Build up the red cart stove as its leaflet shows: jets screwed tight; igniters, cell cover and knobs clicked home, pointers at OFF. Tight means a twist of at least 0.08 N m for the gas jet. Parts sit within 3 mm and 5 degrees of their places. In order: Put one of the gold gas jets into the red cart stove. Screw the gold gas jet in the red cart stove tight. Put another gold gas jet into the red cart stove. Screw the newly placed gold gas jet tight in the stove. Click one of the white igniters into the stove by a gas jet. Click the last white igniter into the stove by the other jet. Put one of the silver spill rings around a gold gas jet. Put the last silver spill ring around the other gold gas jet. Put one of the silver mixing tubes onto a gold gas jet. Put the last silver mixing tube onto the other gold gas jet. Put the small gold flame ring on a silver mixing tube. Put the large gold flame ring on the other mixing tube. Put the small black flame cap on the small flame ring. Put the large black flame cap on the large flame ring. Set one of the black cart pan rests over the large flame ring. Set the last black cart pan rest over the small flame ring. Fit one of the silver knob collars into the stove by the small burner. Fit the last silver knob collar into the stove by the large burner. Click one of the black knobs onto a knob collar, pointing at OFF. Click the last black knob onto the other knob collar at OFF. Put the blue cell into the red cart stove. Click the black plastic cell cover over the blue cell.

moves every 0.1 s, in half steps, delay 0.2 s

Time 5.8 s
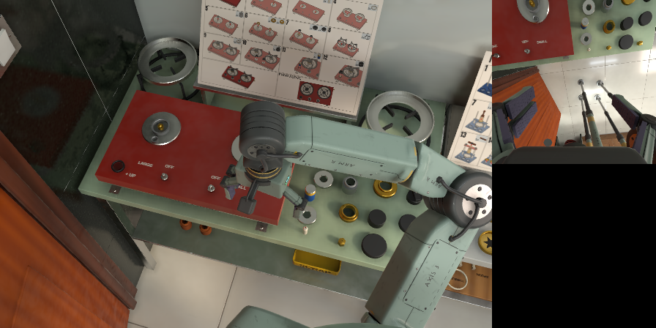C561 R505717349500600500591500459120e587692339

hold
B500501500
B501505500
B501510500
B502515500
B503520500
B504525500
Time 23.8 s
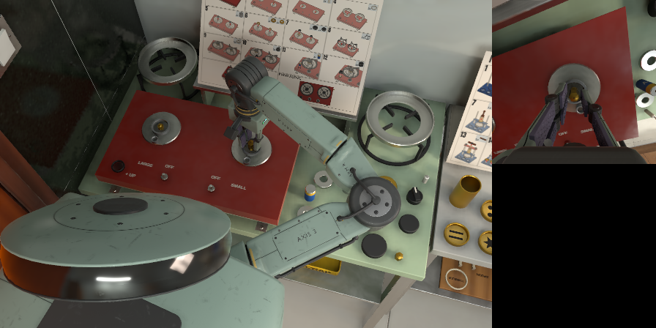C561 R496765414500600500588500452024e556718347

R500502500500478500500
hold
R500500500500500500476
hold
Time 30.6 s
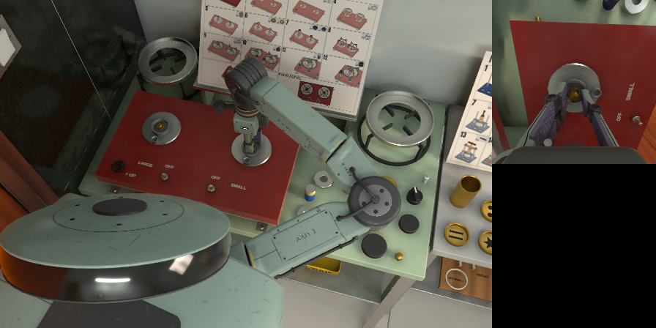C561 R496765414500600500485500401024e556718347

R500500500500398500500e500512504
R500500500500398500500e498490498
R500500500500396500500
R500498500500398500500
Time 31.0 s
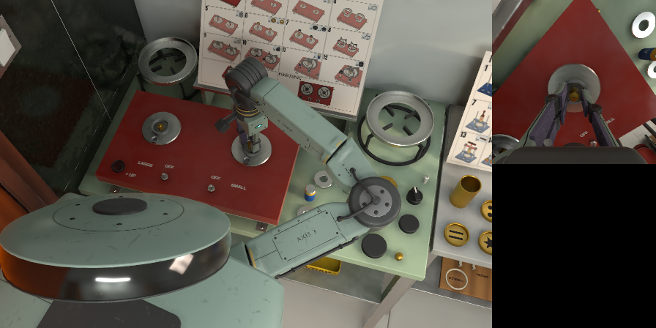C561 R496765414500600500559500419024e556719347

R500500500500402500500e500488496
R500502500500440500500
R500500500500478500500e498482496
hold
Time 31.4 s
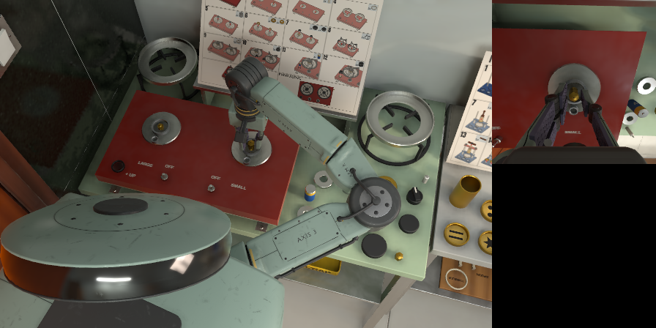C561 R496765414500600500598500482024e556717347

R500500500500500500476
hold
hold
hold
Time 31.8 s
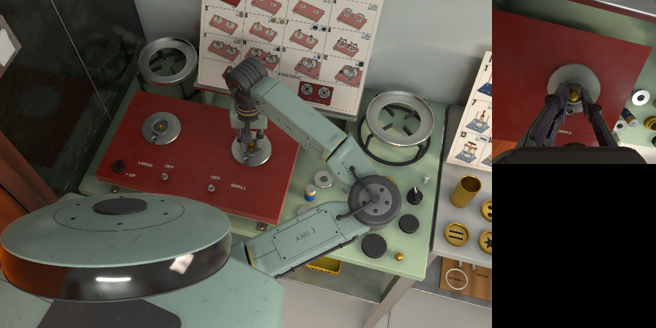C561 R496765414500600500600500492024e555715346

hold
hold
R502500500500508500500
R502500500500546500500
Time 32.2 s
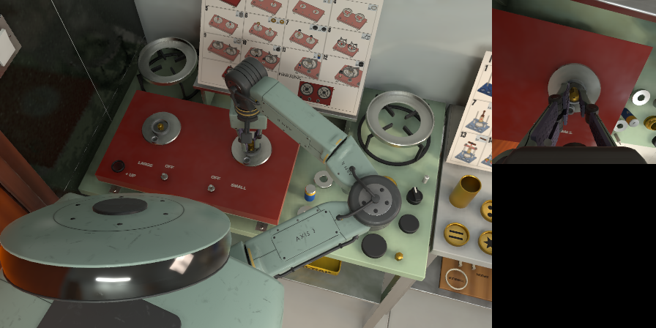C561 R496765414500600500600500492016e555715346

R502500500500586500500
R502500500500604500500
R502500500500606500500
R502500500500610500500
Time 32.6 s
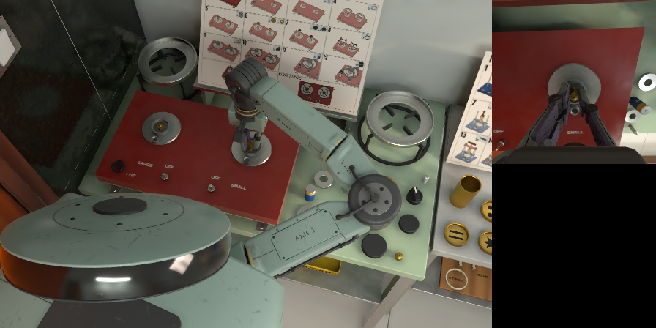C561 R496765414500600500592500460016e555713346

R500498500500610500500
R500498500500608500500
R500498500500608500500e494482498
R500498500500608500500e498496500
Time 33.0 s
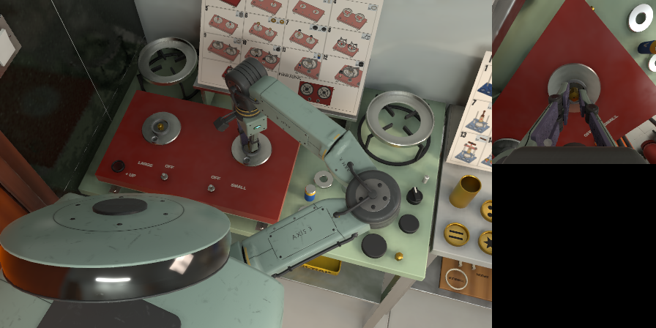C561 R496765414500600500525500403016e553704343

R500498502500606500500e498496500
R500498502500606500500e500502502
R500498502500606500500
R500498502500608500500e500498500
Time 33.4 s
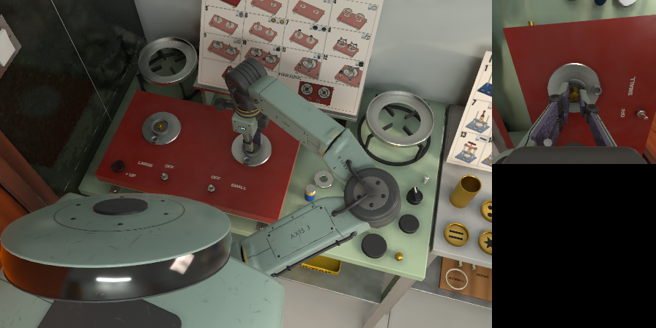C561 R496765414500600500456500410016e553703343

R502498502500608500500e502504500
R502498502500606500500e500498500
R500498502500608500500e500504502
R500498502500608500500
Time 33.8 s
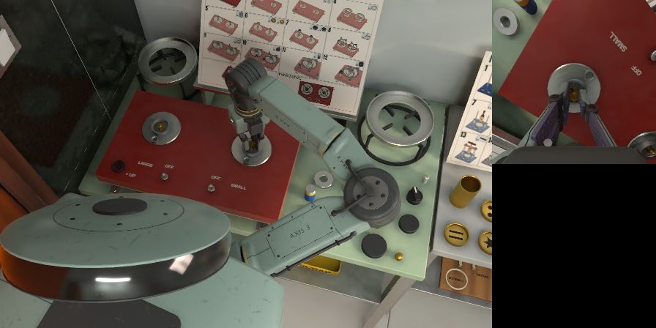C561 R496765414500600500402500479016e553703343

R502498502500608500500e500504502
R502498502500610498500e502504502
R502498502500606498500e500504504
R502498502500608498500e500500500
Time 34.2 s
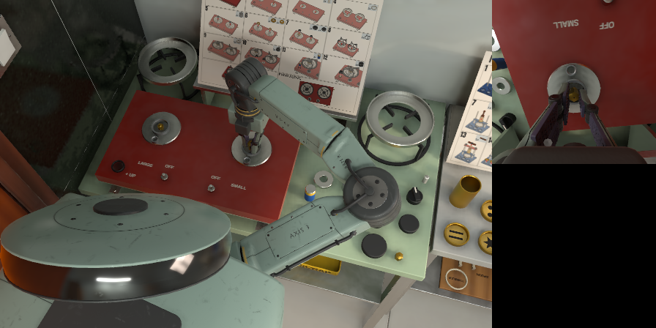C561 R496765414500600500412500548016e553703343

R502498502500606500500
R502498502500610500500e500498500
R502498502500610498500e500500502
R502498502500606498500
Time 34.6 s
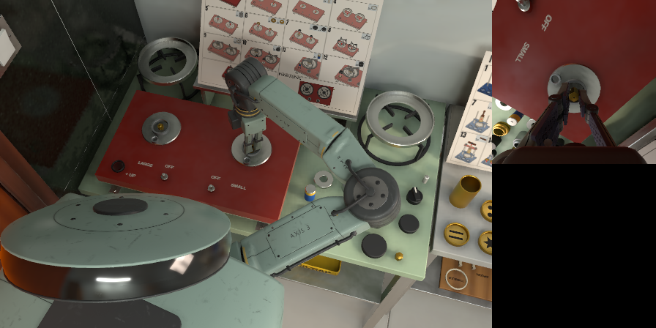C561 R496765414499600500472500596016e553702343

R502498500500602498500
R502498500500562498500
hold
hold
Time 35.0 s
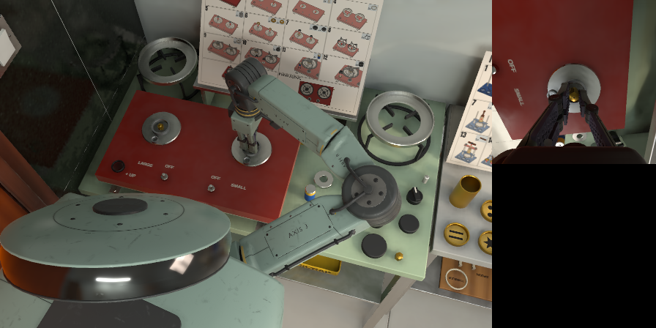C561 R496765414500600500549500587016e552699343

R502498500500500500500
R502498500500500500510
R502498500500500498508
hold
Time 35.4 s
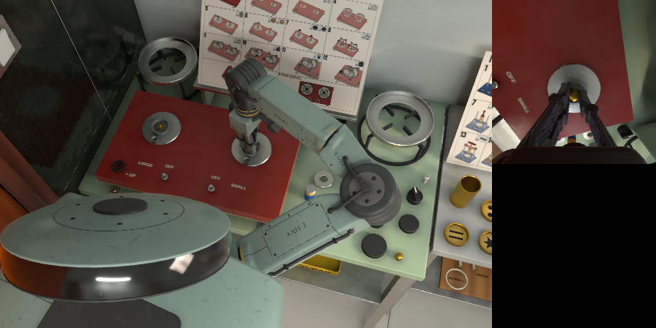C561 R496765414500600500558500582016e551698342

R500500500500500500500
R500500500500498500500
R500500500500484500500
R500502500500464500500
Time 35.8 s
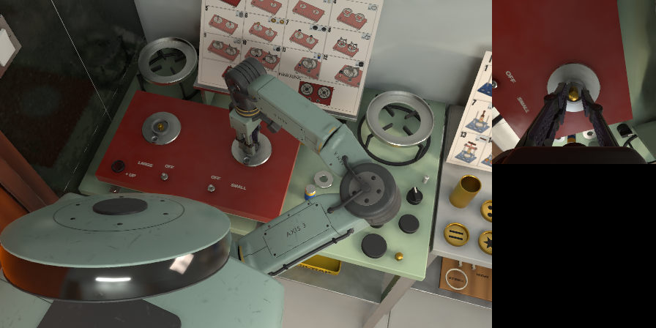C561 R496765414500600500558500581026e551697342

R500502500500432500500e510532507
R500500500500406500500
R500500500500394500500
R498500500500394500500
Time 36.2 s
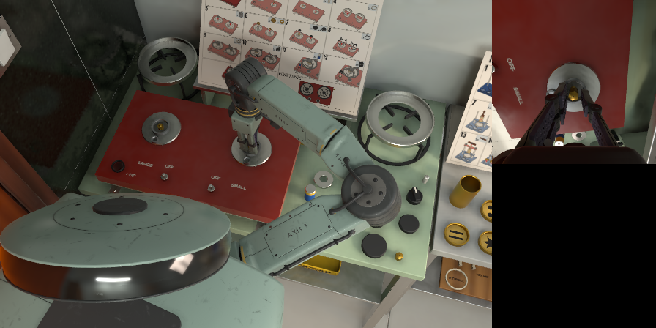C561 R496765414500600500533500594024e552701343

R498502500500394500500
R500502500500394500500e509542509
R500500500500394500500
R500500500500392500500
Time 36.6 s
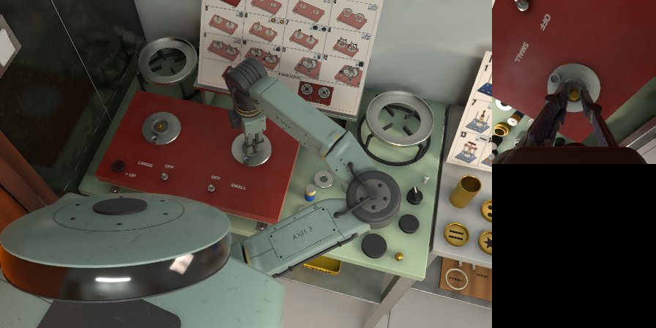C561 R496765414500600500455500589024e554708345

R500500500500394500500
R500500500500390500500
R500500500500392500500
R500500500500394498500e498496502
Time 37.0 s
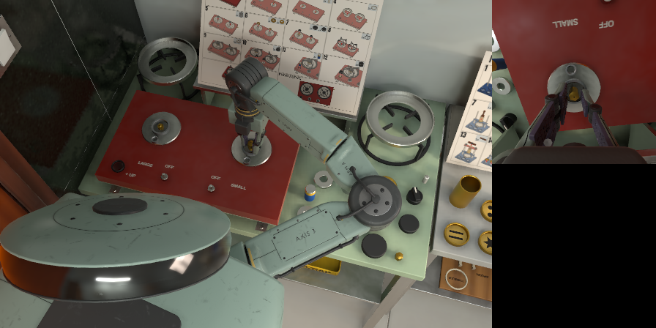C561 R496765414500600500405500530024e555716346

R500500500500392500500
R500500500500392500500
R500500502500392500500e500492498
R500500500500392500500e500482494
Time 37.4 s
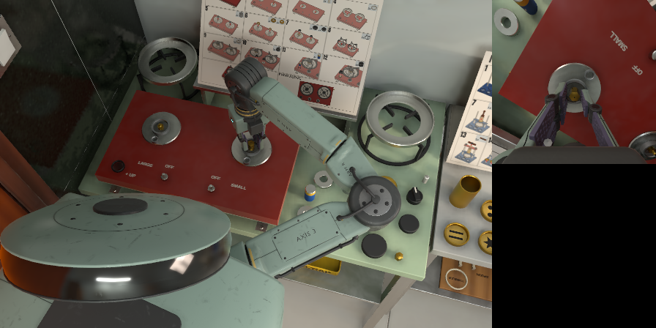C561 R496765414500600500418500443024e556719347

R500500500500394500500
R500500500500390500500e500506502
R500500500500390500500e500494498
R500500500500402500500
